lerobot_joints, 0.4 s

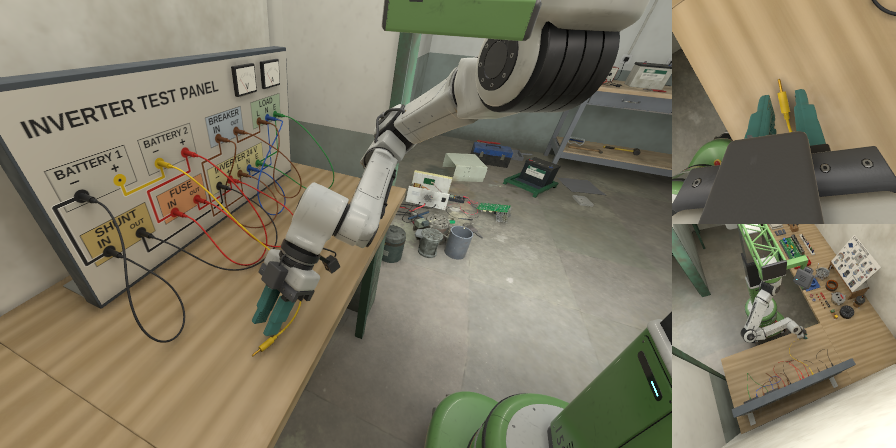R joints 55 64 -137 137 19 -53 35, 621 203 59, 20 53 -82, 94 -35 0, 24. Torso joints 530. Base. Camera 388 475 518, 31 -76 -57, -91 -41 5
{"j1.pos": 55.2, "j2.pos": 63.8, "j3.pos": -137.2, "j4.pos": 137.3, "j5.pos": 18.7, "j6.pos": -53.3, "j7.pos": 34.8, "grip.pos": 26, "t1.pos": 530.2, "forward.pos": 0.0, "left.pos": 0.0, "turn_left.pos": 0.0}

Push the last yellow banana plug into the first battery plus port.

{"j1.pos": 55.0, "j2.pos": 64.1, "j3.pos": -138.3, "j4.pos": 136.6, "j5.pos": 18.7, "j6.pos": -51.5, "j7.pos": 33.2, "grip.pos": 26, "t1.pos": 530.2, "forward.pos": 0.0, "left.pos": 0.0, "turn_left.pos": 0.0}
